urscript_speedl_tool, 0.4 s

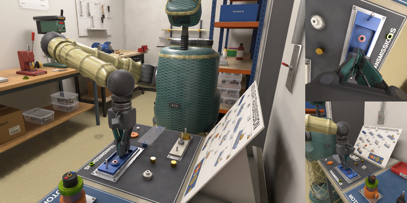R -99 388 630, -1 100 -3, -92 0 40, 0. Camera 429, 0 32 95, 100 -1 0

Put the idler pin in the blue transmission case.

speedl(in_tool([-0.079, -0.147, -0.084, 0.00, -0.03, 0.00]), a=5)
rq_move(254)
